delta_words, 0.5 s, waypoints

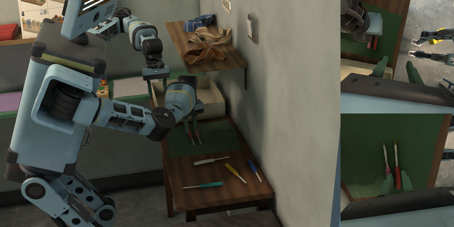R 15 948 1722, 0 100 0, -96 0 -30, 23. L -112 814 1786, 5 95 -31, -99 1 -14, 51. Base. Camera 994, -3 45 89, 100 8 0

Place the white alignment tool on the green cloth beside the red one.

R right 9 up 2 near 47 ccw 23 open 3 L right 0 B500500500
